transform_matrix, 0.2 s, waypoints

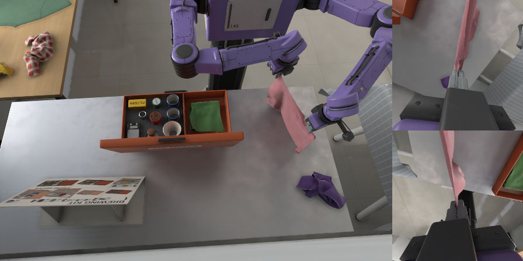R 317 95 248, -19 10 -98, 33 -93 -15, 6. L 552 179 229, -9 -3 -100, -33 94 0, 3. Base. Camera 918 -257 1111, -40 2 -92, 7 100 -1
right matrix: 0.925 0.328 -0.190 0.317 0.350 -0.932 0.095 0.095 -0.146 -0.154 -0.977 0.248; gripper: 0.006
left matrix: -0.940 -0.331 -0.087 0.552 -0.329 0.944 -0.033 0.179 0.094 -0.003 -0.996 0.229; gripper: 0.003
base: 0.000 0.000 0.000

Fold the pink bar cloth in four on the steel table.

right matrix: 0.927 0.329 -0.181 0.326 0.344 -0.937 0.061 0.068 -0.150 -0.119 -0.982 0.225; gripper: 0.003
left matrix: -0.940 -0.332 -0.084 0.561 -0.330 0.943 -0.034 0.152 0.090 -0.004 -0.996 0.207; gripper: 0.000
